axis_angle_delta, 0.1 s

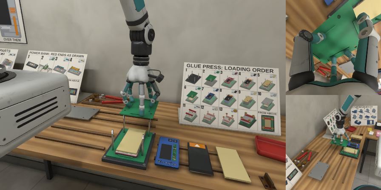R 494 -166 126, 1 0 -100, 0 100 0, 72, tips 0 -45 146, 89 -29 145, 24 36 146, -23 36 146, -90 -29 145. Base. Camera -93 -298 361, 93 19 -32, 22 -98 4

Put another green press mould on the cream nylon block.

position: -5.6 1.3 0.0; rotation: 0.15 0.99 0.04 0.4; gripper: 5.7; thumb: 0.0 1.0 -0.3; index: 0.0 0.0 0.0; middle: -0.2 -0.7 -0.2; ring: 0.2 -0.6 -0.2; little: 0.0 0.0 0.0
base: 0.0 0.0 0.0
